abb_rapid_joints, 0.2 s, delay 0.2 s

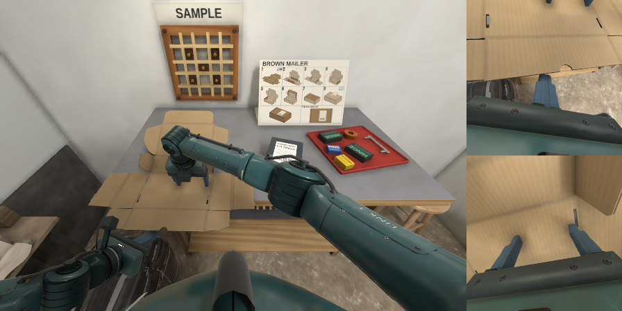R joints 68 -18 -77 45 52 -85 64, 512 138 866, 17 -1 -99, -4 -100 0, 85. L joints 22 78 -77 134 -18 -40 83, 341 231 833, 70 -28 -65, -37 -93 0, 0. Torso joints 416. Base. Head 0 42. Camera 110 -1 1351, 74 0 -67, 0 -100 0
T_ROB_R: MoveAbsJ [67.7,-18.3,-76.6,44.9,51.9,-84.5,63.8], vmax, fine, tool0;
T_ROB_R: g_MoveTo 85.4;
T_ROB_L: MoveAbsJ [21.6,78.0,-77.4,134.3,-18.5,-40.3,83.4], vmax, fine, tool0;
T_ROB_L: g_MoveTo 0.0;
Set_torso [416.0];
Set_base [0.0,0.0,0.0];
Set_head [0.0,42.1];

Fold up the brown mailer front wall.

T_ROB_R: MoveAbsJ [66.6,-19.4,-77.3,42.1,51.8,-82.9,62.8], vmax, fine, tool0;
T_ROB_R: g_MoveTo 85.9;
T_ROB_L: MoveAbsJ [23.2,72.9,-77.2,129.3,-15.4,-39.8,80.6], vmax, fine, tool0;
Set_torso [415.0];
